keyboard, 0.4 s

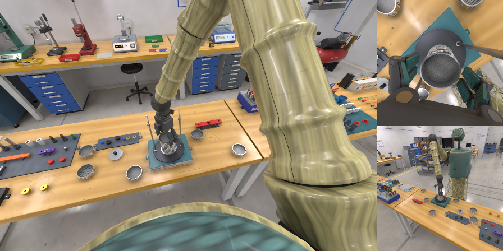R -118 624 513, 0 100 -1, 73 0 -69, 94. Base. Head -15 46. Camera 781, 0 72 69, 100 0 0

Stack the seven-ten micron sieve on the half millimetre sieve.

> r52
